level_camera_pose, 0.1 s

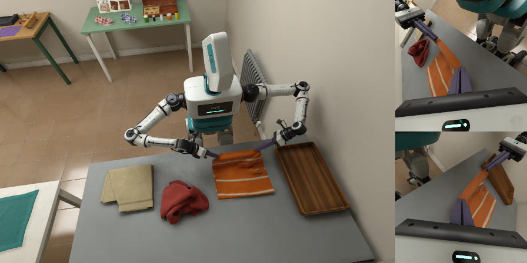R 67 1046 551, 72 69 10, 56 -50 -66, 2. L 329 1043 593, -72 69 -8, 35 46 82, 3. Base. Camera 1143, -3 82 58, 100 4 0
R517761388572569510556450434002 L582761398428569492535546582003 B500500500

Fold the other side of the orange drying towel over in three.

R517760384574567510549457424006 L583759395426567491524539589000
